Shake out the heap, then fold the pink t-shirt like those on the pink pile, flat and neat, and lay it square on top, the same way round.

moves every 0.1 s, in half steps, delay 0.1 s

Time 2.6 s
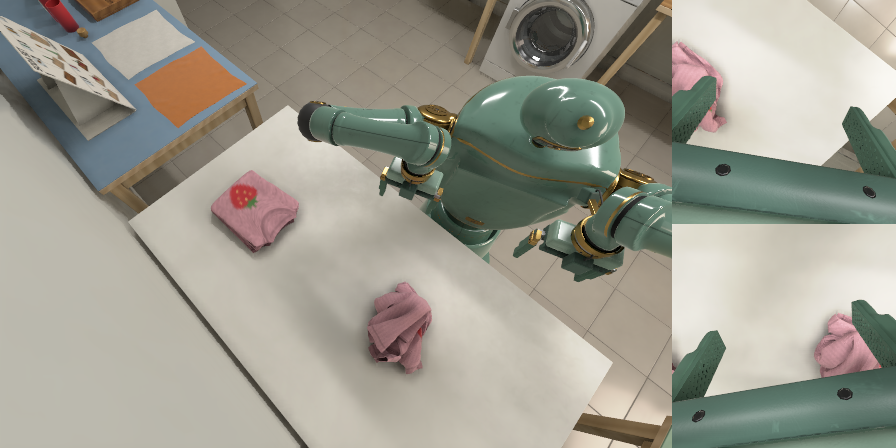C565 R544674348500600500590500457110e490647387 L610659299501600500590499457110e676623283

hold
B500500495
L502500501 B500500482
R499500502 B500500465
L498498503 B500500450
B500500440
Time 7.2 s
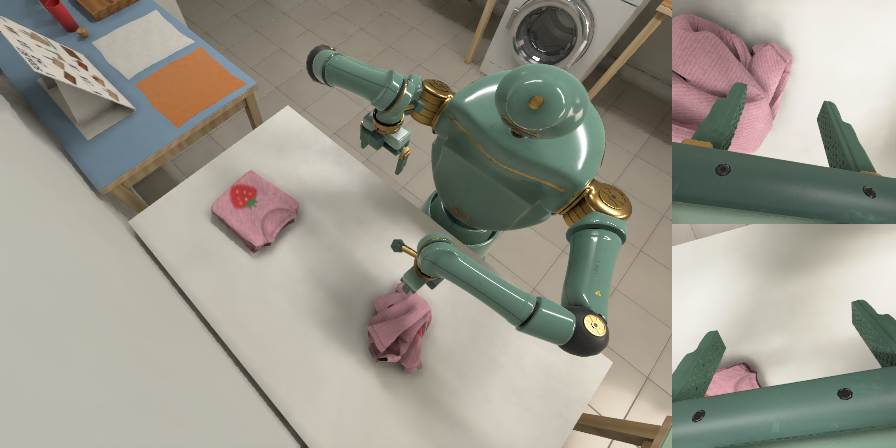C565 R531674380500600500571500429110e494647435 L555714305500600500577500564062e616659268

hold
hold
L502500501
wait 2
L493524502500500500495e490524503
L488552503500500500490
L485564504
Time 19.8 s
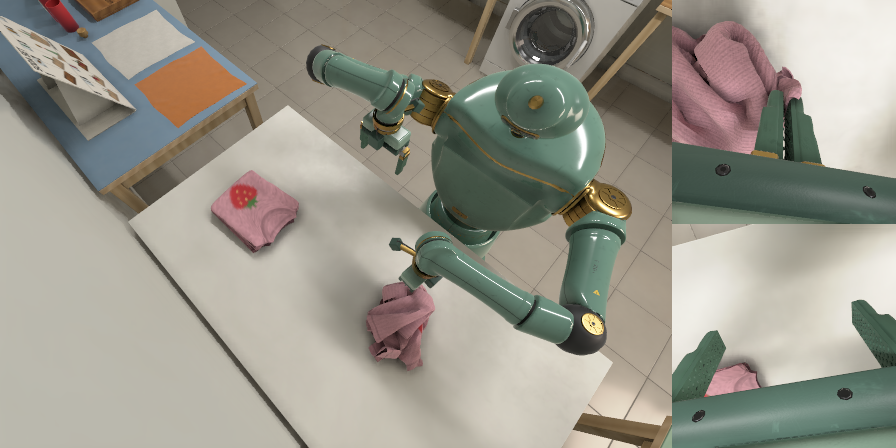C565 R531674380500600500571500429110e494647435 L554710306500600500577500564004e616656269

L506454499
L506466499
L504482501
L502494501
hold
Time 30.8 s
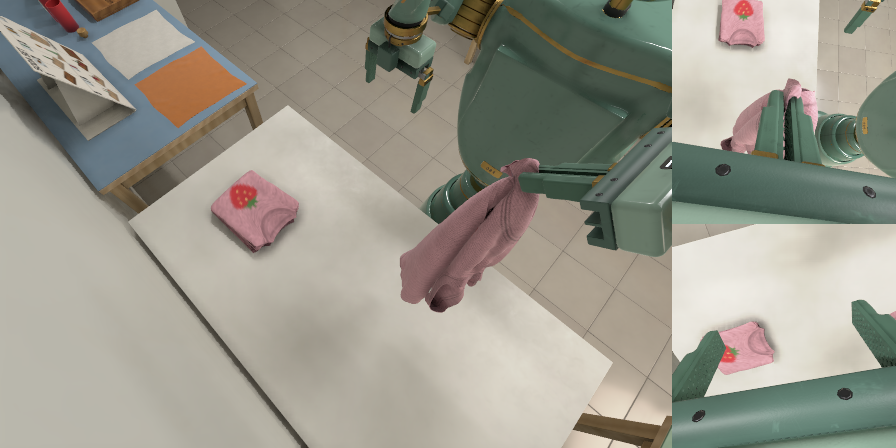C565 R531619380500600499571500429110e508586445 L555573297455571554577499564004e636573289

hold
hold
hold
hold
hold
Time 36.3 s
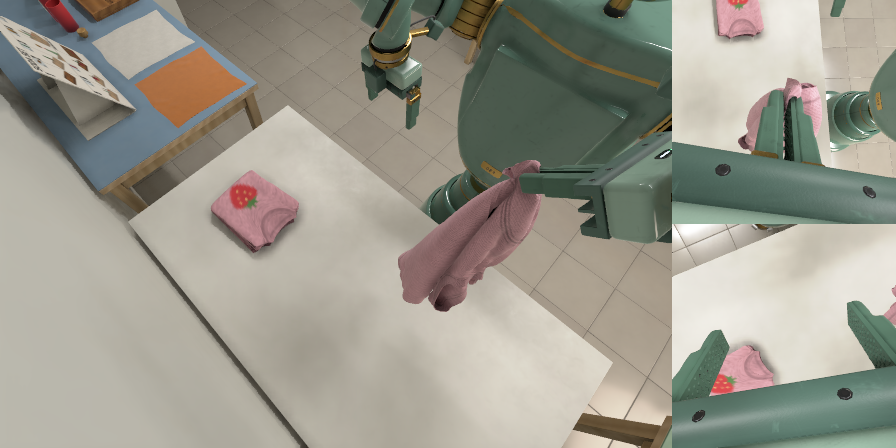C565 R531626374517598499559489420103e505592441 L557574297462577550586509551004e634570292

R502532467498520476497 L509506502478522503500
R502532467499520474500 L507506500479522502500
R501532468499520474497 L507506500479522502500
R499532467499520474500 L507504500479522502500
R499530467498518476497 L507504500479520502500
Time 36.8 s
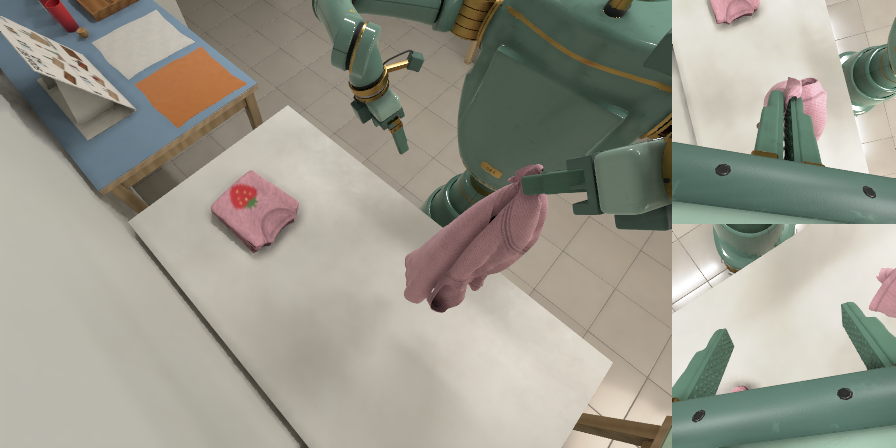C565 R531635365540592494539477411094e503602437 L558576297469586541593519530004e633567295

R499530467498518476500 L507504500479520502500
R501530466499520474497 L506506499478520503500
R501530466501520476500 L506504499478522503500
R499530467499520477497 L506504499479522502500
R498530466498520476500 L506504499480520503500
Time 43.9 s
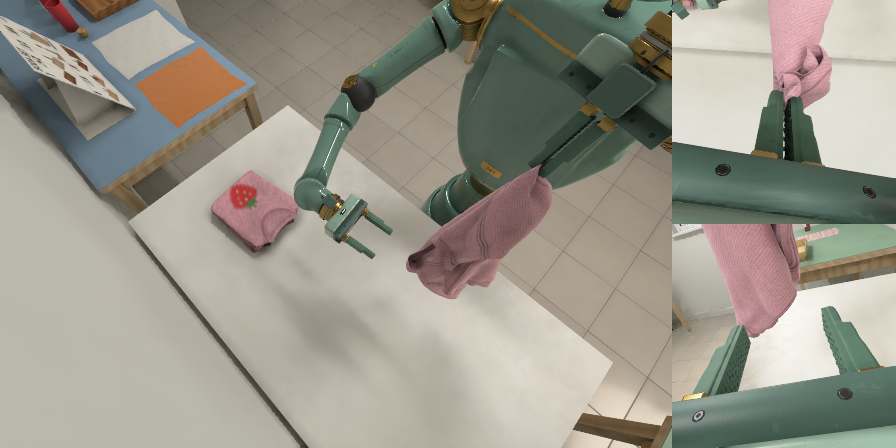C565 R528672319581507442441500419058e516651413 L564579306459588477551501414004e650557296

R512488514500482497500 L505488541498518503500
R512488514500482497500 L506488542499516504500
R512488514498482499500 L506490542498516506500
R512488514498482499500 L505490541496518505500
R512486514498482499503 L505488541498518503500
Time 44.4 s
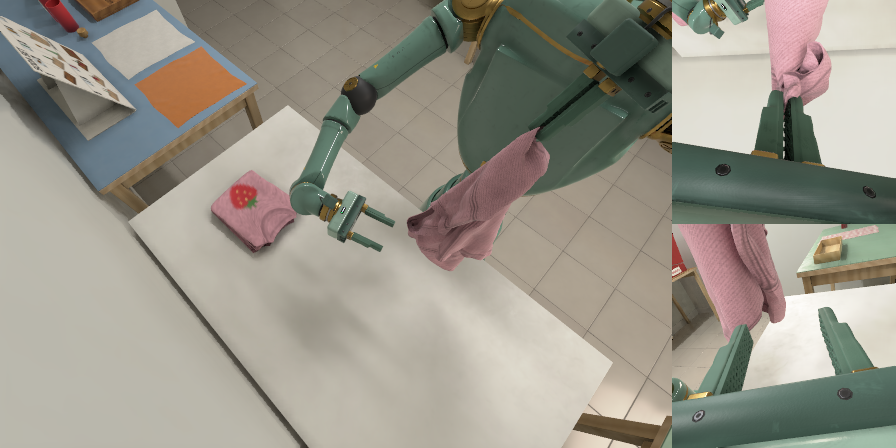C565 R530669323589505454454500411058e516648408 L565577316453586481539501408004e650556297

R509486514498484499500 L505488541499516504500
R508490513500486500495 L505490534499512504500
R506492509500490500500 L504494525499510502500
R505494504500494500500 L502496514499506502500
hold
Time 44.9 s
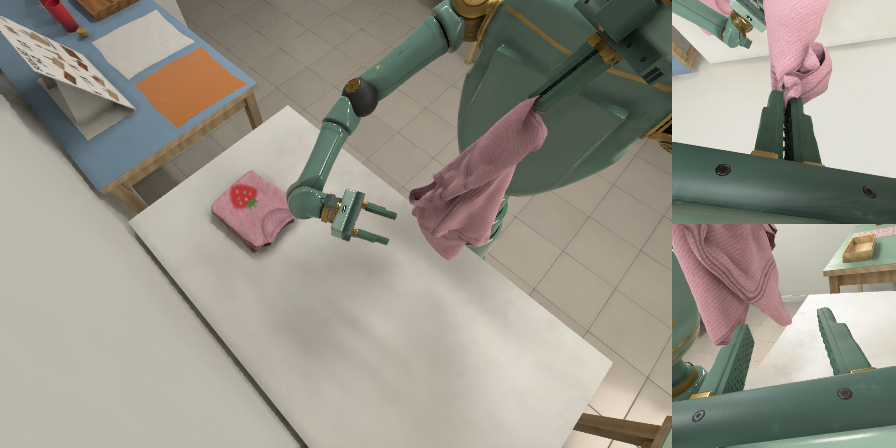C565 R532666326594504466466500406056e517645404 L566574325448584486526500404003e650556298

hold
hold
hold
hold
hold
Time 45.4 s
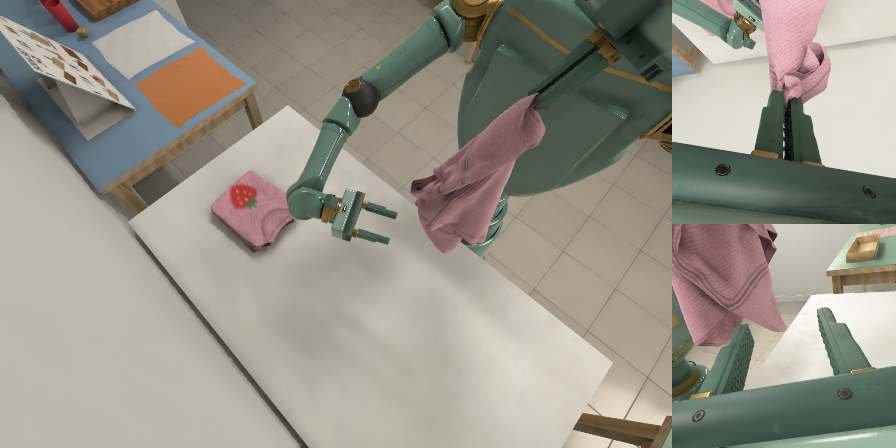C565 R533666326594504467467500406056e517645403 L566574325447584486526500403003e650556298

hold
R502502501
hold
hold
hold
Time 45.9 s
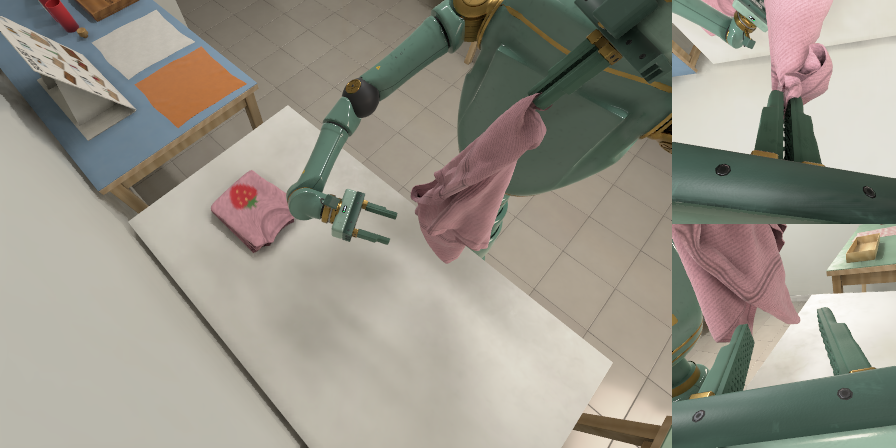C565 R533666326594504467467500406056e517645403 L566574325447584486526500403003e650556298

hold
hold
hold
hold
hold
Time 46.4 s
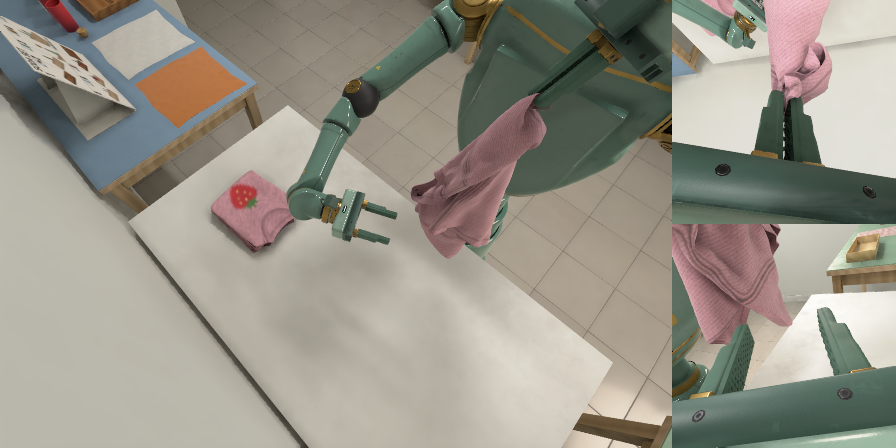C565 R533666326594504467467500406056e517645403 L566574325447584486526500403003e650556298

hold
hold
hold
hold
hold
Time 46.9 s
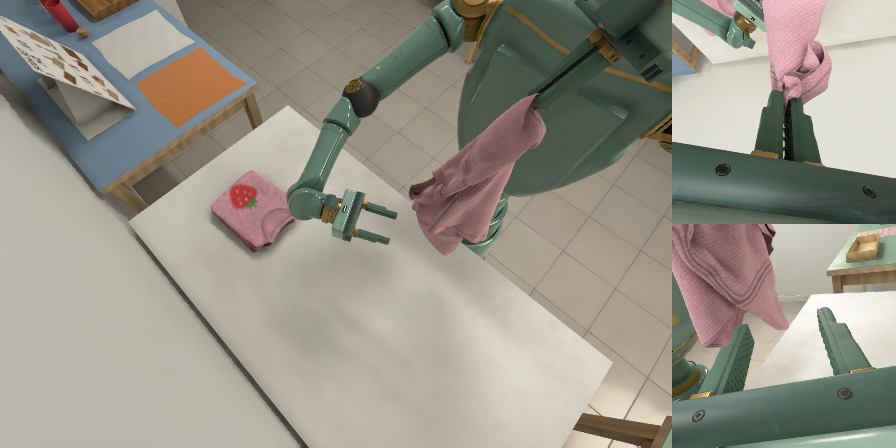C565 R533666326594504467467500406056e517645403 L566574325447584486526500403003e650556298

hold
hold
hold
hold
hold
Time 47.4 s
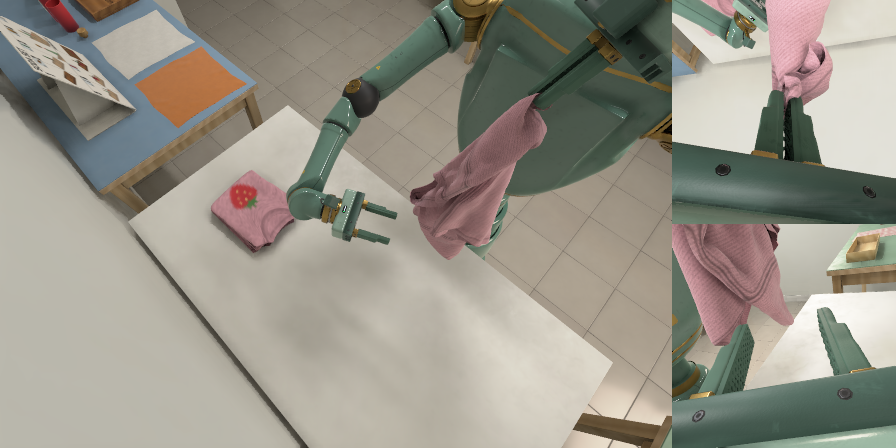C565 R533666326594504467467500406056e517645403 L566574325447584486526500403003e650556298

hold
hold
hold
hold
hold
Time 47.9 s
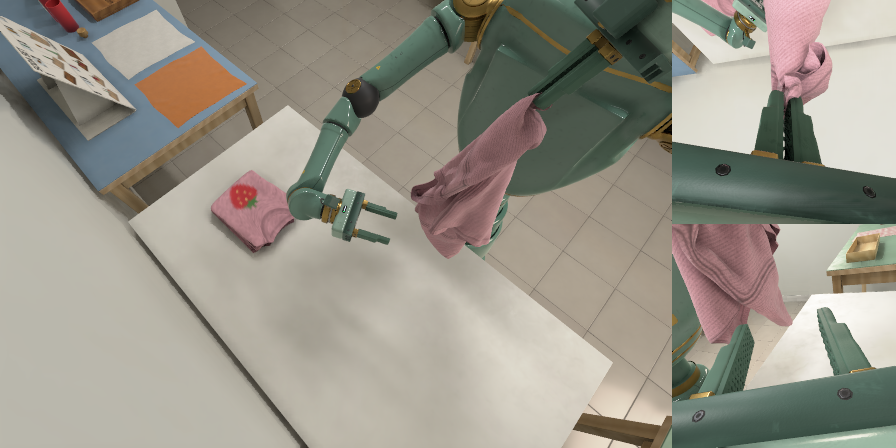C565 R533666326594504467467500406056e517645403 L566574325447584486526500403003e650556298

hold
hold
hold
hold
R505500506498506499503
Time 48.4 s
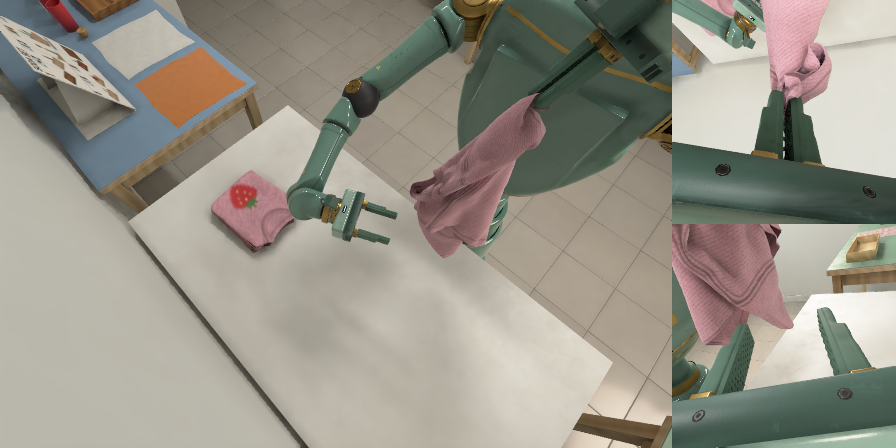C565 R533666326594504467467500406056e517645403 L566574325447584486526500403003e650556298

R508500513498514499500
R512500521498524499494
R515500526497530498493e486528606
R516498529498532496500
R516498529498532496500
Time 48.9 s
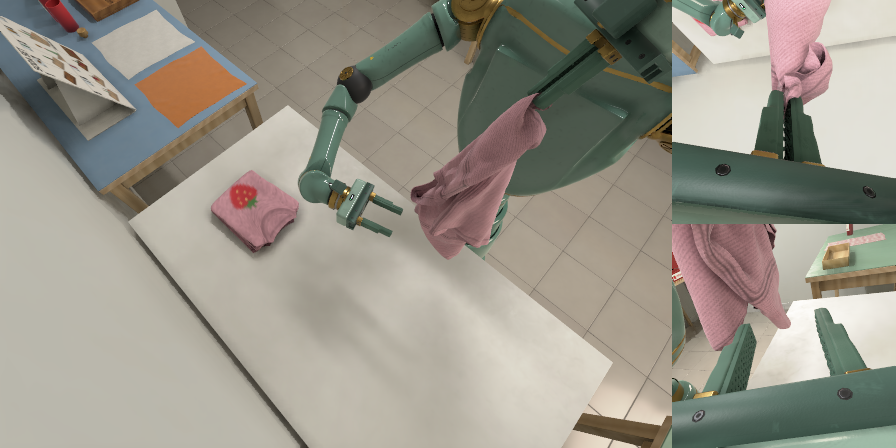C565 R536667331585502448448499415052e514652426 L566574325447584486526500403003e650556298

R516498529497532498500
R515498531497534498496
R515498531498534496500
R515500531498532496500
R513500530497530498500
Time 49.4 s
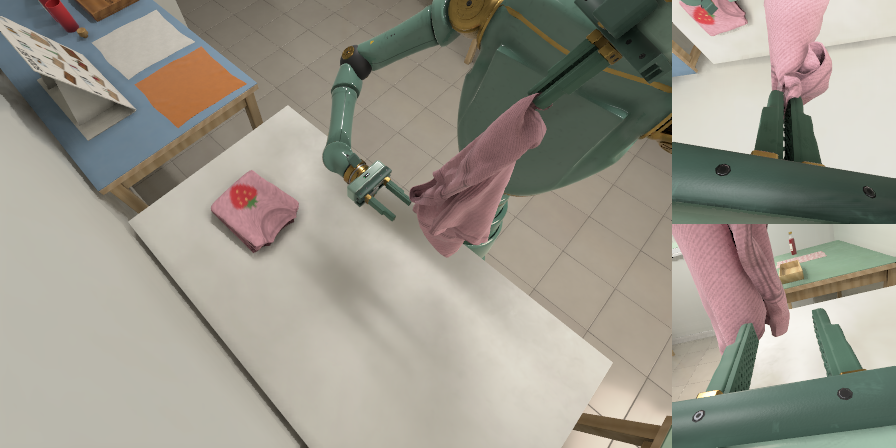C565 R541666339566499425425500434048e517656450 L566574325447584486526500403003e650556298

R513500530498532499497
R513500532498532499500
R513500532497530498500
R511500526497526498500
R508500516497518498500
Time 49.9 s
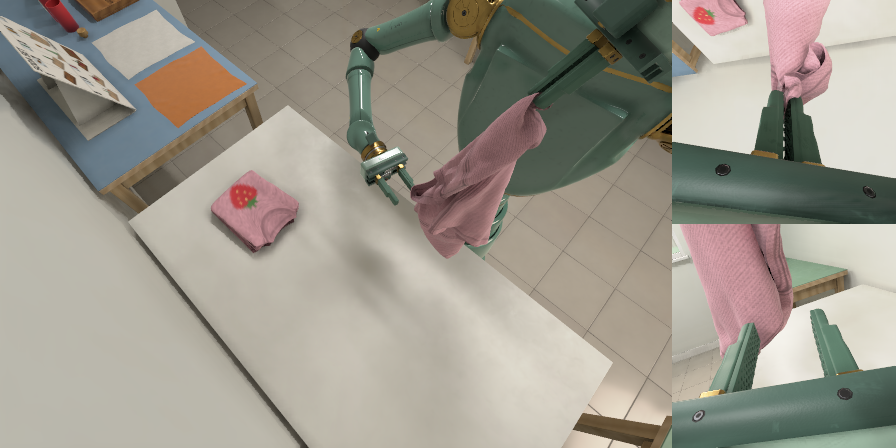C565 R544667347544497410410500456045e524657465 L566574326447584486526500403003e650556298

R504500508498510499500
R502500501500502500503
R500500500500500500500
R500500500500500500496
hold
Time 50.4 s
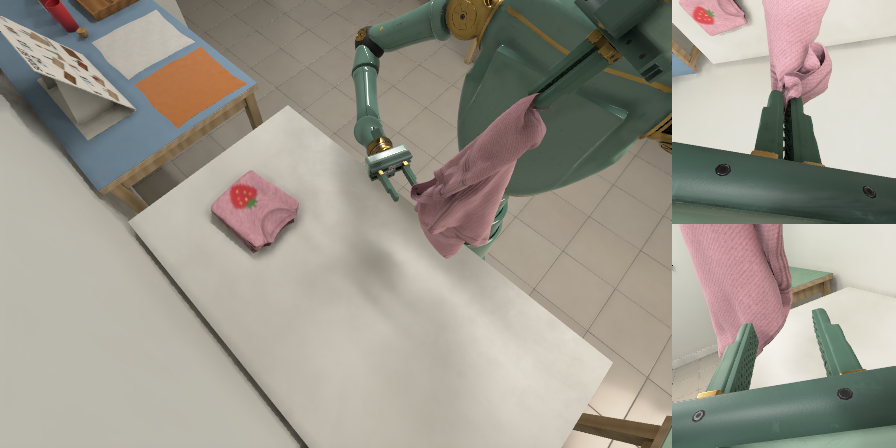C565 R544667348538496408408500462044e527658470 L566574325447584486526500403003e650556298

R502498501
hold
hold
R494498501500494500500
R488494503500488500503
R480492503500480500500
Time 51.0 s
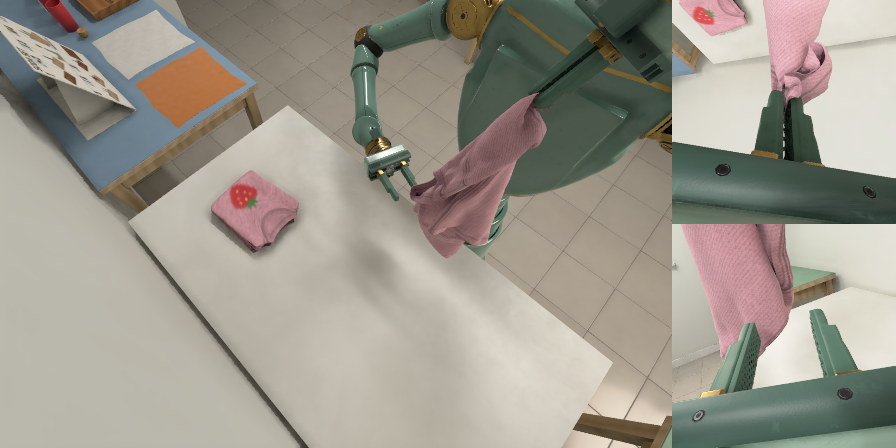C565 R544666348541496409409500459044e527657469 L566574325447584486526500403003e650556298

R476492502500476500495
R476490499500474500500
R482490494500472500500
R485492486500472500500
R486492482500474500500
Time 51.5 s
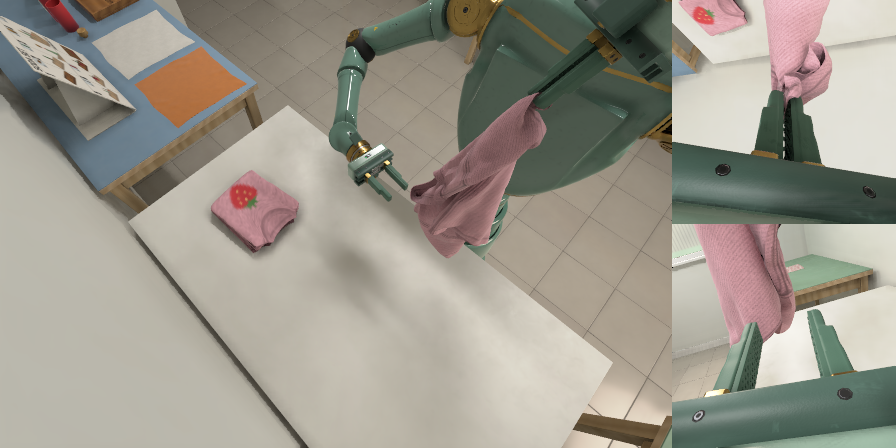C565 R537664347563496422422500437040e519654459 L566574325447584486526500403003e650556298

R488492479500474500500
R489492477500474500500
R492492477502474501500
R498494479502474501500
R506494482500476500500
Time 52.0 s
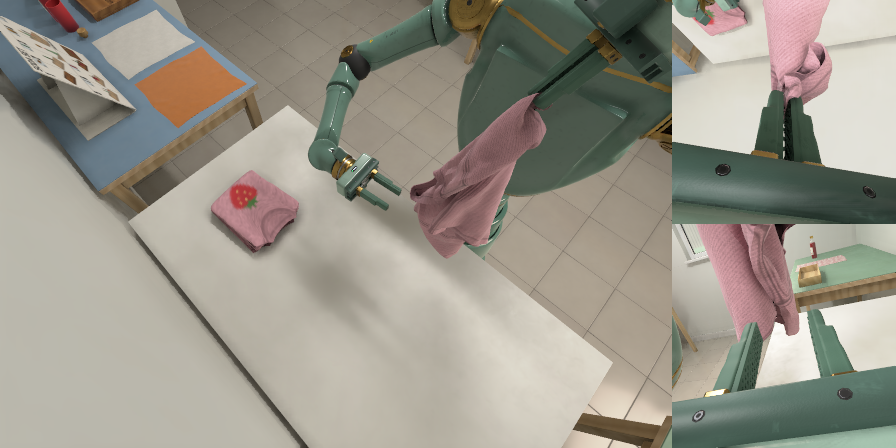C565 R534662342580496440440500420040e515654441 L566574325447584486526500403003e650556298

R514496485500480500503
R530496480499488502500
R543498475500494500495
R542498477500496500500
R535498483e501500488
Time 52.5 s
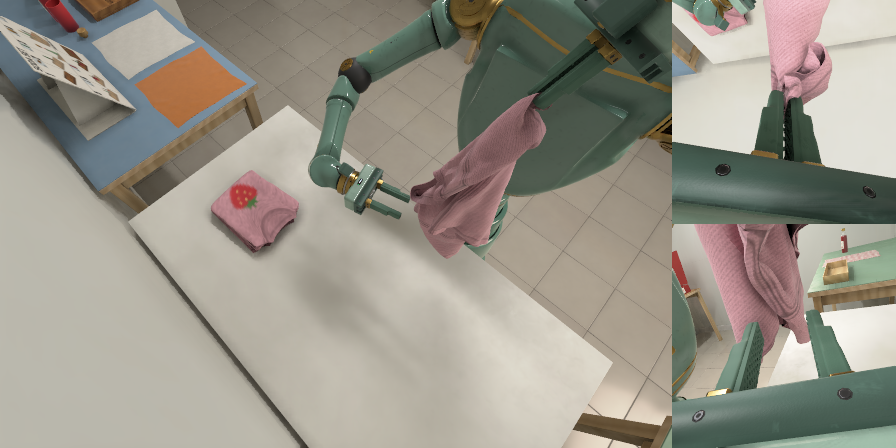C565 R541662336586496449449500414038e515655433 L566574325447584486526500403003e650556298

R519498492
R506498499
hold
hold
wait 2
R505500494500506500500
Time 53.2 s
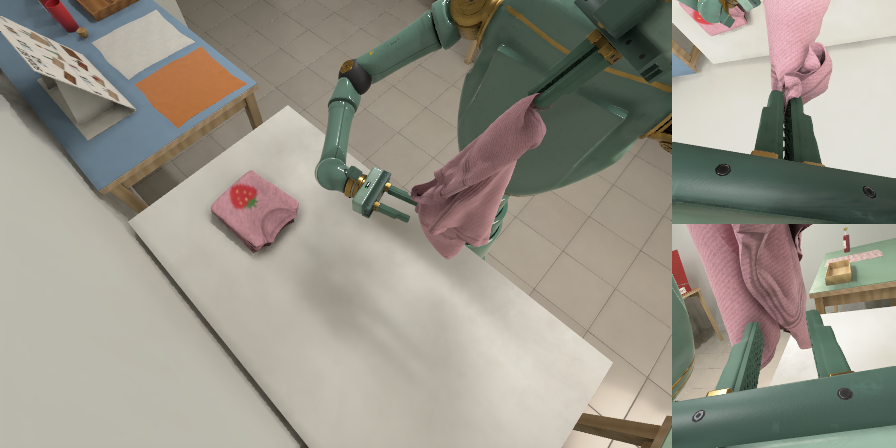C565 R545661335586496449449500414038e515655432 L566574325447584486526500403003e650556298

R511500486500510500503
R512498484500514500500
R512496484500514500496
R511498486500514500500
R512498484500514500500
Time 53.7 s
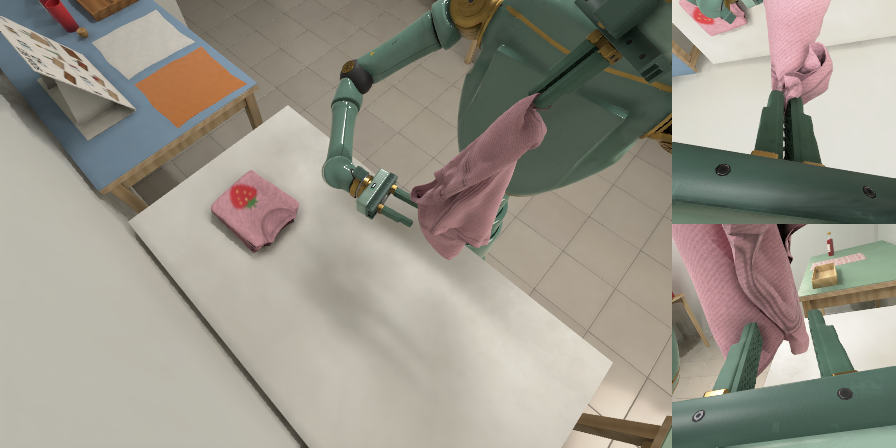C565 R547661331581496442442500419037e516656433 L566574325447584486526500403003e650556298

R512498484500514500500
R511496486500514500500
R506496492
R501498498500504500500
R500500500500502500503
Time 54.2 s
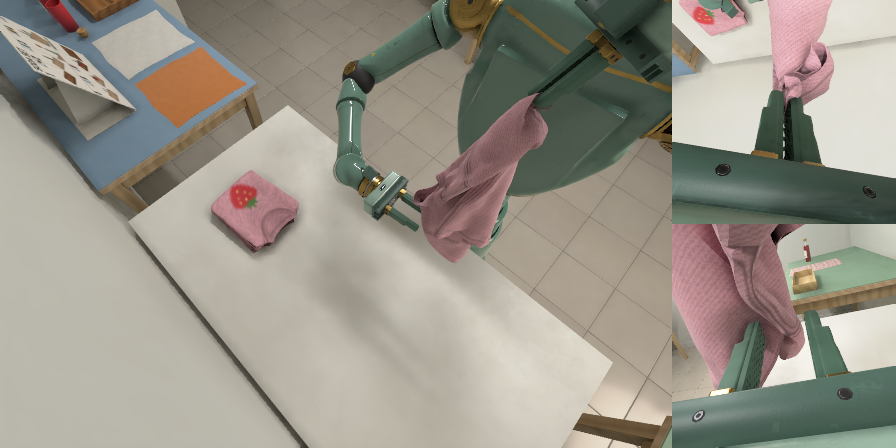C565 R550661328574496433433500426035e518659436 L566574325447584486526500403003e650556298

R500500500500500500503
R500500500500500500496
hold
R502498501
hold
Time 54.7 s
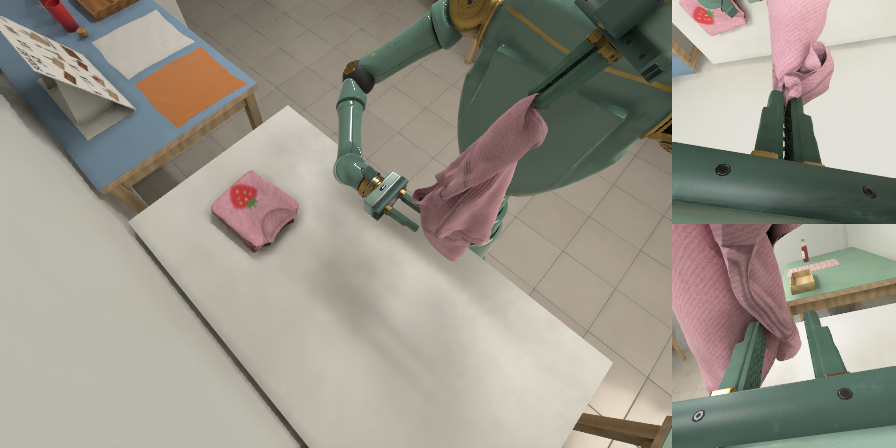C565 R550661328574496433433500426034e518659436 L566574325447584486526500403003e650556298

hold
hold
hold
hold
hold
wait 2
